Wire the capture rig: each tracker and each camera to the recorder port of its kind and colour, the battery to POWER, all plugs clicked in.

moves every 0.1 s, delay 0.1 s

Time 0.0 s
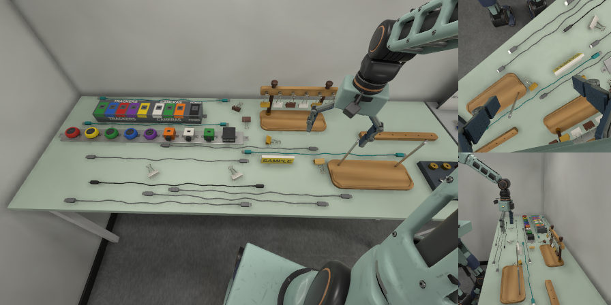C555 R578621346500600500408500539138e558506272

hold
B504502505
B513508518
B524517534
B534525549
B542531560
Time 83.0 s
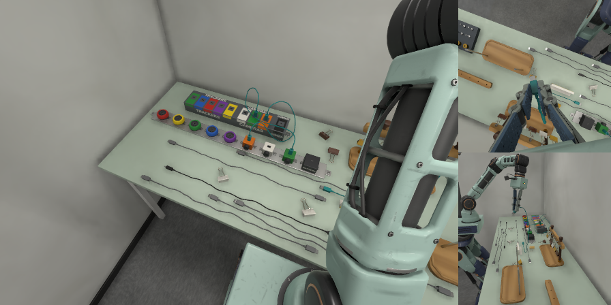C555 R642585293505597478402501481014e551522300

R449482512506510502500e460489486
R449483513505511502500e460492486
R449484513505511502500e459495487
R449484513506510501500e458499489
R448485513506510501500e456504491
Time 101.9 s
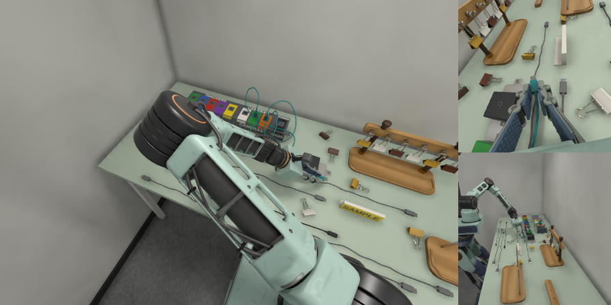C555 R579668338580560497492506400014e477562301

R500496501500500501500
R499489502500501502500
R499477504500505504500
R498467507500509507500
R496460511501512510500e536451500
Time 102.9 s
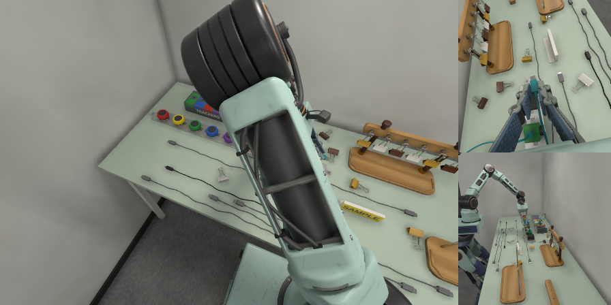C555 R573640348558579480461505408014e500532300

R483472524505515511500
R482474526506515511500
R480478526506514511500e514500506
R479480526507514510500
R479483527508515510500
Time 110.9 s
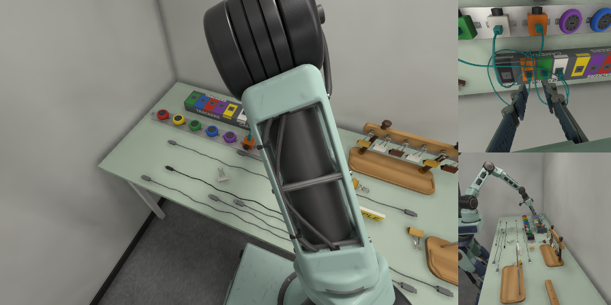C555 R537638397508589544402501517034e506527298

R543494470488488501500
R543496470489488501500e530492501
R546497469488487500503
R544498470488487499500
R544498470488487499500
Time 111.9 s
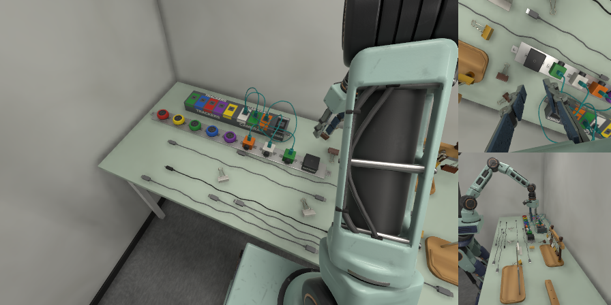C555 R582635365499600506404500472039e537521301

R544504469490487495505
R544505470489487495500
R544505470489487494500e508509509
R543506469490487493500e505509509
R542507469491487492500
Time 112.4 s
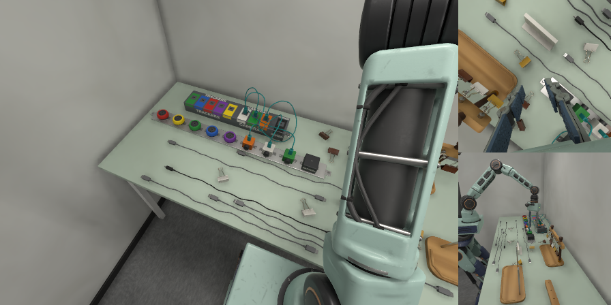C555 R608638346510598484416500446044e545525304

R544509468491487492500
R543511469491487492500
R543512469491486491500
R541514469492486490500
R541517469492486490500e502513511
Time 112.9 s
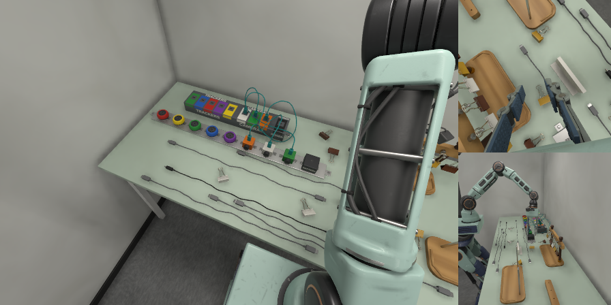C555 R629643330527593474430500429044e549529308

R539520470493487490500e501517514
R536524472494487490500
R533528474494487490500
R526533479495489490500
R518534485497491491500
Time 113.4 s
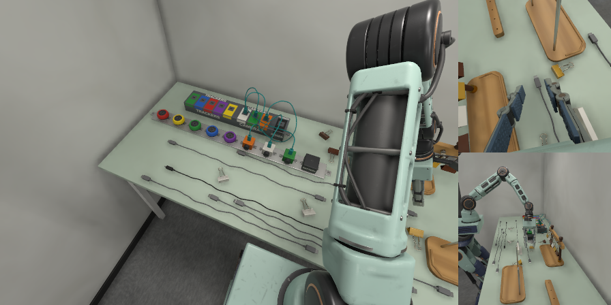C555 R651656313551581471452499412044e552538315

R509524493499494495500
R503514497499497497500
R501507500
hold
R500500500
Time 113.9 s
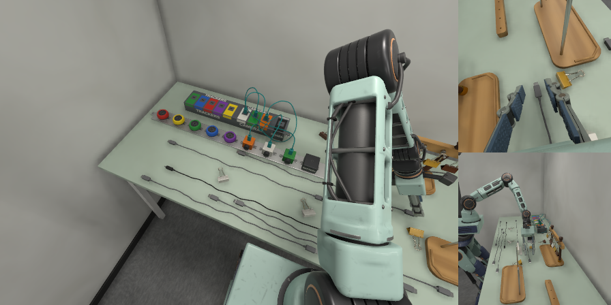C555 R655665310559576473459500409044e551550322

hold
R500500500501500500490
R500502500
R500505499500500501480
R501509499
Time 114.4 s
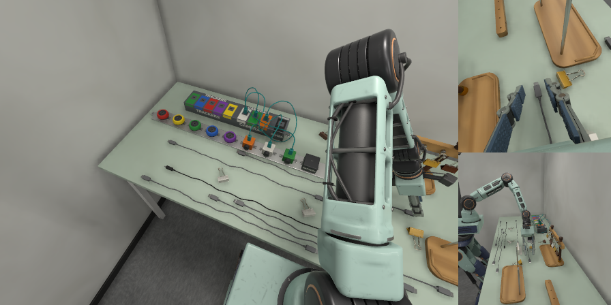C555 R655666310559577474459501409044e551550322

R502512499500499500500
R501515500
R500516500
R500515500
R500512500
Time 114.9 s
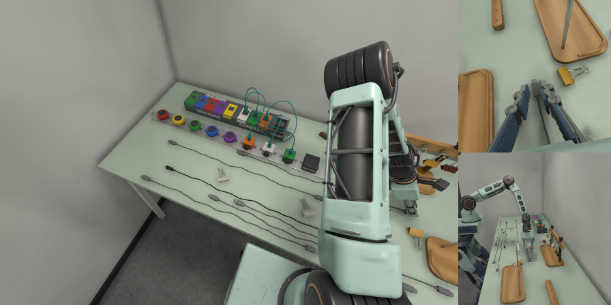C555 R655673309559577474459500409024e553555324

R500509500
R500505500
hold
hold
R500501500500500500476
hold
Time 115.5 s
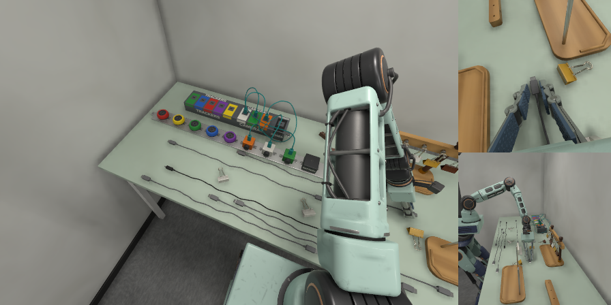C555 R655677309559577474459500409024e554558325

hold
hold
hold
hold
hold
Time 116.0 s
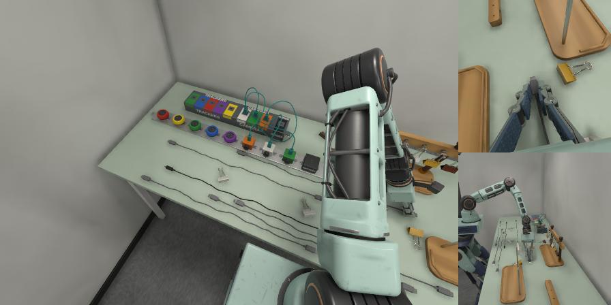C555 R655677309559577474459500409015e554559326

R500500500
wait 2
Re498502501
Re495506503
Re494506503
Re493506503
Re492508504
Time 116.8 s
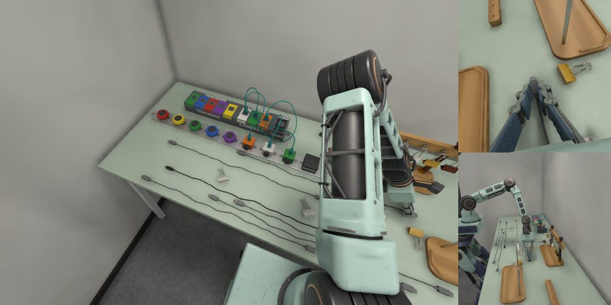C555 R655677309559577474459500409015e552560326

Re491509504
Re491510504
R499496500500500501500
R499490500500501501500
R498475501501503502500
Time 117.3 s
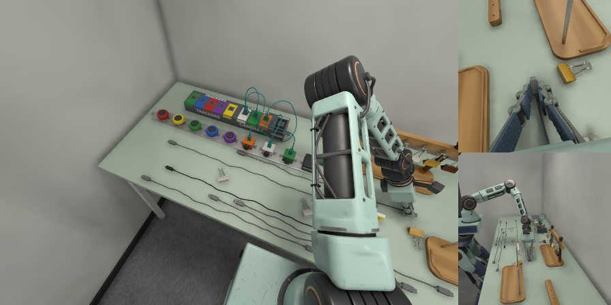C555 R655676309558577474459500409015e549563328

R496461502502504503500e494469489
R493451502502505504500e490463485
R489449501502506505500e488463483
R485447502502506506500e485464481
R481449503502506506500e484467481
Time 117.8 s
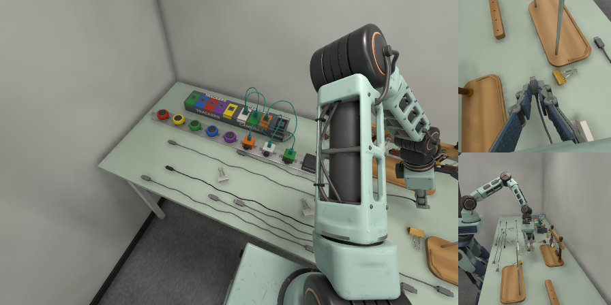C555 R652655310552581473453501412015e545546321

R477450503503507506500e482469479
R473451503503507506500
R470454503503507505500
R467456504503507505500
R464457504503507506500e478479477
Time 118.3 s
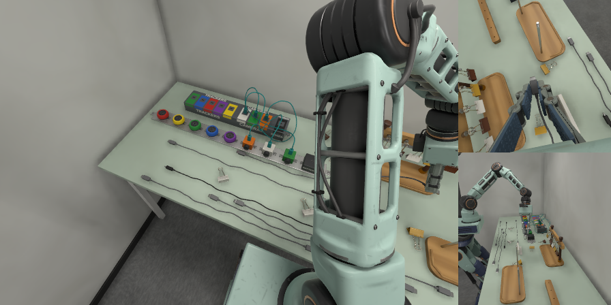C555 R641631312541587473444501417015e535529309

R462459504503507506500
R460462505503508506500
R458463505503508506500
R456465506503507505500e479486473
R455468506504507505500e479489474
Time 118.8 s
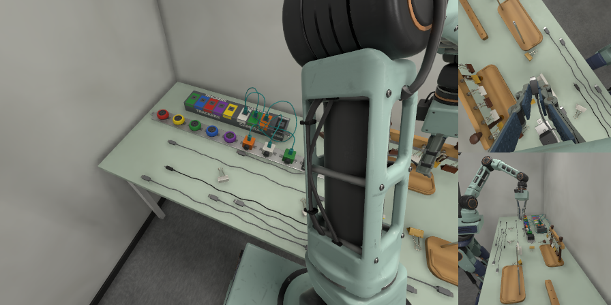C555 R618607315527593476432501426015e523517294

R453469506504507505500e480490474
R453470506504507506500e481491474
R452472507504508506500e481493475
R451473507504508505500e480496477
R450474507504507505500e478499478
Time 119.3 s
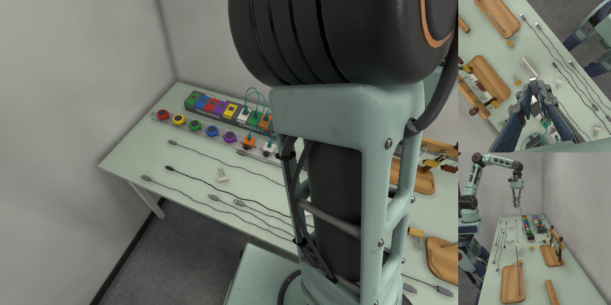C555 R593590318516597482424501435015e511512279

R449476507505507505500e477502480
R450478508505508504500
R448478509505508504500
R448479509505507505500
R448480509505507505500e477509486
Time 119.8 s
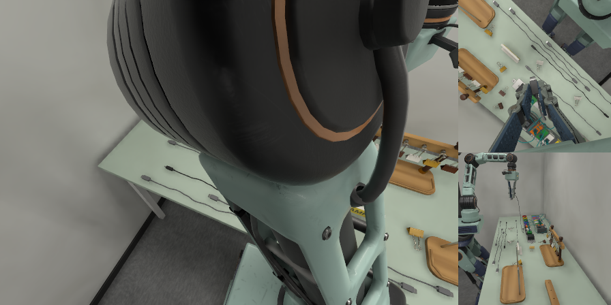C555 R566578322507599491416501446015e498513267

R448482510505507504500
R447483511506507503500
R446484511506507504500
R446485511506507504500e487506480
R447486512506507503500e490504479
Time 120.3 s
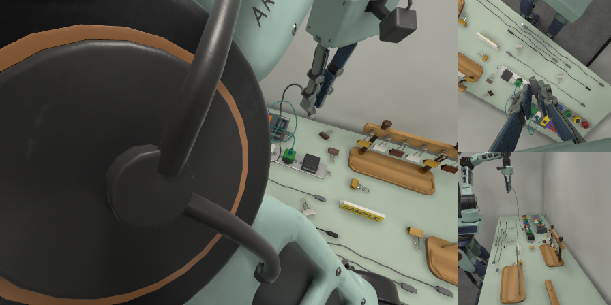C555 R541569327500600500410501456015e486519259

R447487513506507503500
R446489514507507504500e475521497
R446490515507507504500e469530505
R447492516506507503500e472531507
R447493517506507502500e478526505
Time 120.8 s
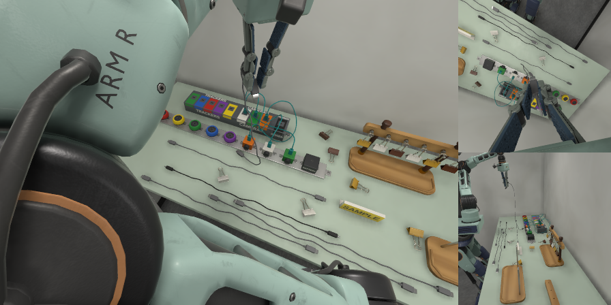C555 R512562334496599512405500468015e475527254

R447495518507507502500e481524504
R448497519507507503500e484522503
R449499521507507503500e487519503
R451501524507507502500e492513501
R452504526507506502500e495507499
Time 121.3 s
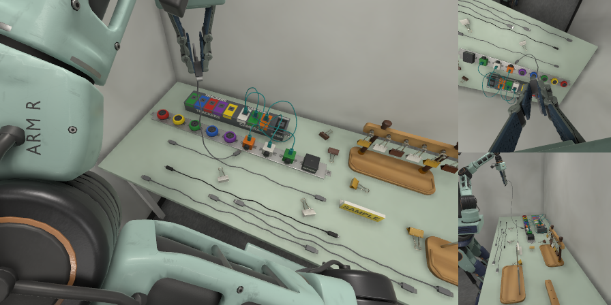C555 R483558344495597525402500482015e465540257

R452507529508506502500e497504500
R456512532508507501500e500500500
R460516535508507501500
R466521537508507502500
R472528539508507501500
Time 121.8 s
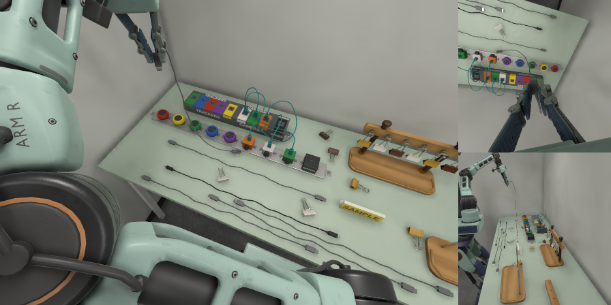C555 R456563361498592538400500495015e464543259

R480533540508507501500
R488538539508507500500e489530515
R496542536508506500500e488534511
R501545535508506500500
R506547532508507500500
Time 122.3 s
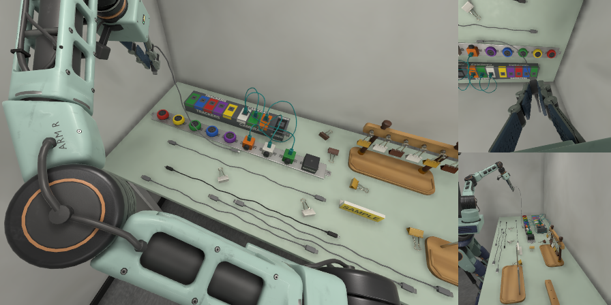C555 R446582381503587550400499508015e459557267

R509548529508507499500e490538504
R511549525507507499500
R513550523507507498500
R513552520507507498500e495540500
R512552518507507498500e496543501
